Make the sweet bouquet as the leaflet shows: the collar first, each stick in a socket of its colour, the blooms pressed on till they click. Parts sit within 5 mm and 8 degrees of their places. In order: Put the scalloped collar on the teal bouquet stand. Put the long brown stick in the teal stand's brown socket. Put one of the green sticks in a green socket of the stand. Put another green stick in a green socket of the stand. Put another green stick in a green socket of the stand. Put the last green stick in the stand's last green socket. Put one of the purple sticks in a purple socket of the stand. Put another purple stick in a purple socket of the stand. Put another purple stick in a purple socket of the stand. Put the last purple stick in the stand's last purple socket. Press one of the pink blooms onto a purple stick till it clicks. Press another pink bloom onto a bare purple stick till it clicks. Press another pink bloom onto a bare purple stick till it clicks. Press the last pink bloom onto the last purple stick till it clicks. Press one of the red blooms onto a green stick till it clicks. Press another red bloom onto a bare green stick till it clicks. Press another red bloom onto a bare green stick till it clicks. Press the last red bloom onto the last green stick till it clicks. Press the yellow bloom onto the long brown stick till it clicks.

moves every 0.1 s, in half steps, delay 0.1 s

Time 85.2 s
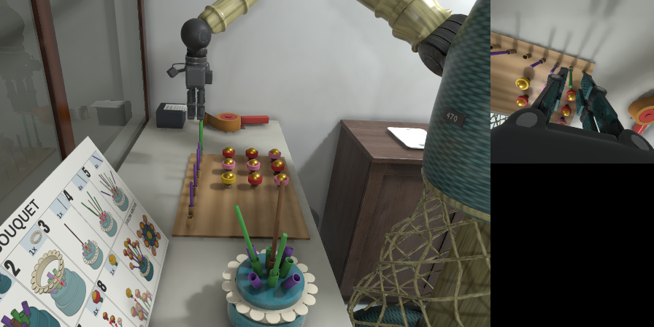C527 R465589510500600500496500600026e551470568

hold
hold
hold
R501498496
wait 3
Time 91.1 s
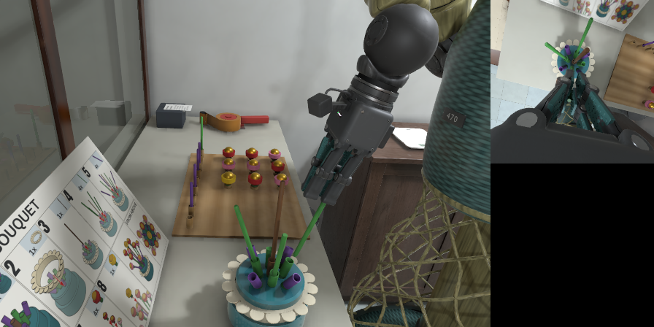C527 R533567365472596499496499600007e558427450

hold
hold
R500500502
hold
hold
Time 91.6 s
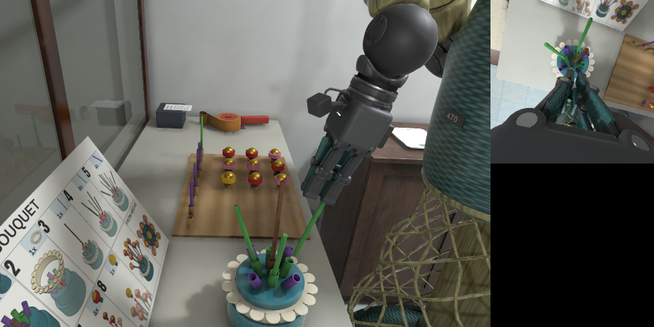C527 R533567365472596499496499600007e558427450

hold
R496506501498500498500
R491514504
R489518504
R491520502
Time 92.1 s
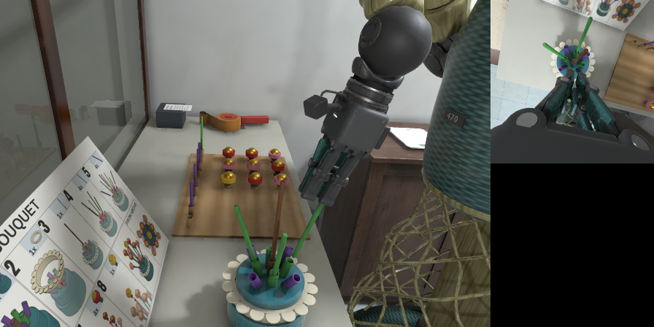C527 R532568366473596499496500600007e557428451

R494524499
R492528499
R492530501
R492530501
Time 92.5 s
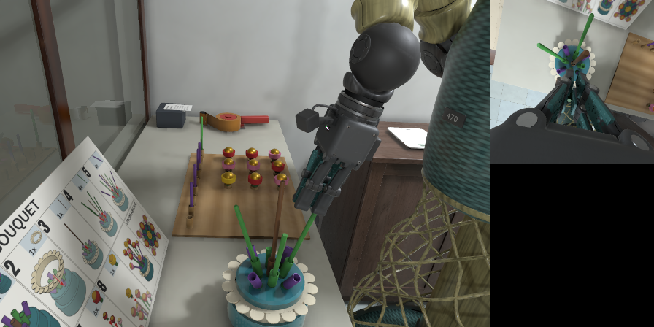C527 R530574366473596499496500600007e556430448

R496518499e492510490
hold
hold
hold
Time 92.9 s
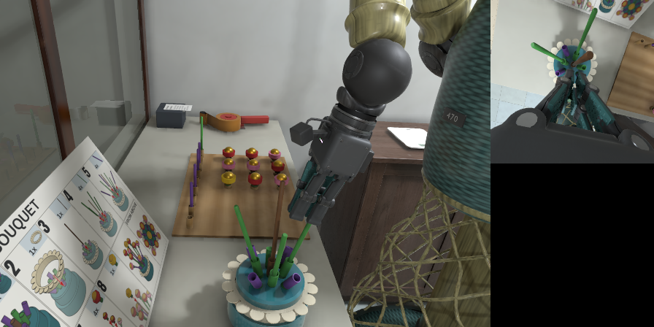C527 R529578366473596499496500600007e554432446

R500500500500500500519
hold
hold
hold
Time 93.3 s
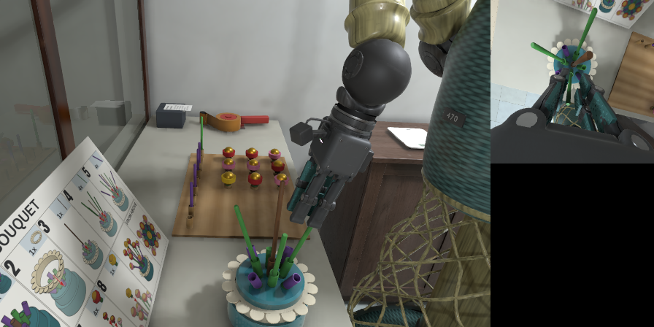C527 R529578366473596498496500600020e554432446

R504488501
R508470499
R511454504
R510450514e511476541
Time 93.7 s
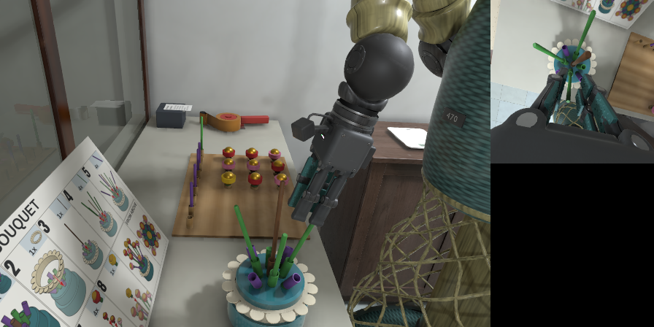C527 R529575366473596498496500600026e555431447

R499456536e504478558
R482464566e496480577
R469476590500500498500e491484592
R463488601501500496500e486490597
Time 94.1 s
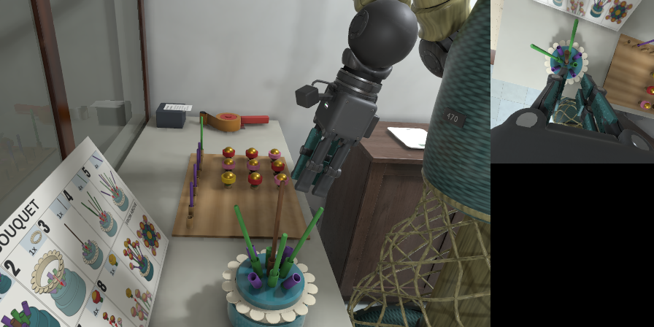C527 R530566372473596498496501600026e557426459

R458494604e484498599
R456498604501500496500e483504601
R459502602501500494500e483510601
R457504602503502494500e486516599
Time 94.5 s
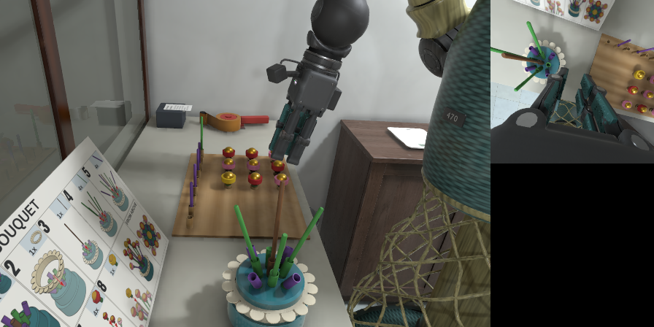C527 R520564396476597498495501600026e554425482

R454508603503502494500e488520599
R455508601501500494500e490522600
R457508602501500494500e492524600
R457510602503500494500e494530597
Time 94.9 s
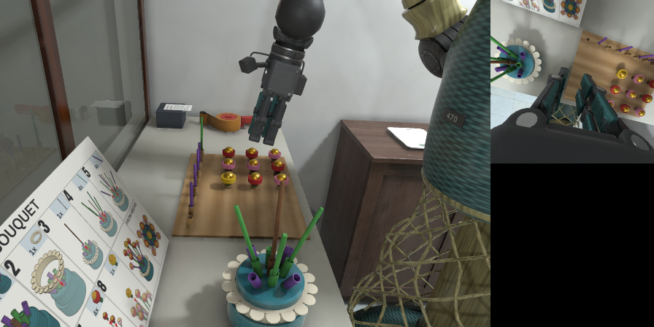C527 R511565419480598498496501600026e551429505

R455512602503500492500e499534595
R453514601503500492500e501536592
R453514599501500494500e504536588
R455514600501502494500e507536585
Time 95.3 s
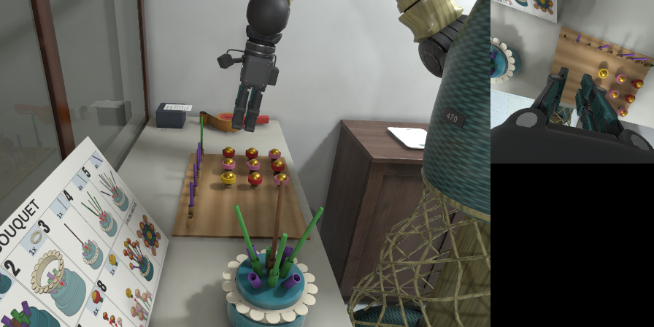C527 R502567438485599499496501600026e550437527

R455514602503502492500e508538581
R455516602503500492500e509540575
R453516599501500494500e512540569
R453516599501500494500e513540563
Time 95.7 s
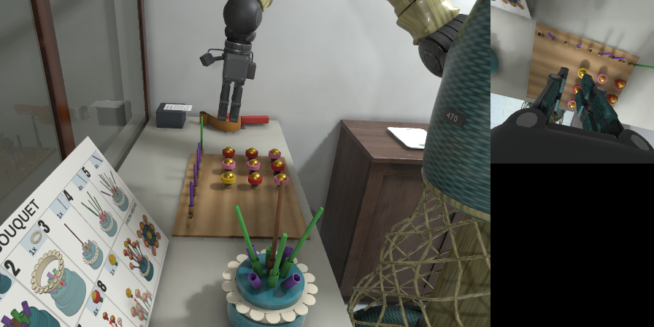C527 R491571463492600499496500600026e552446545

R455518600503500494500e511540559
R456518598503500494500e510540555
R453520599e509538549
R453520599503500496500e510536543
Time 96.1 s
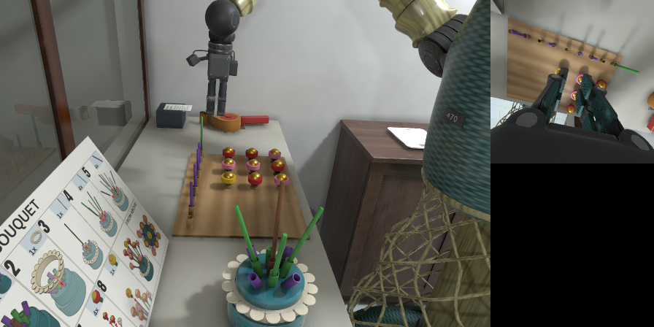C527 R482575485497600499496501600026e554455559

R455522600503500496500e507538538
R456524598e506538536
R457524592502502498500e502536531
R460526586e500534524
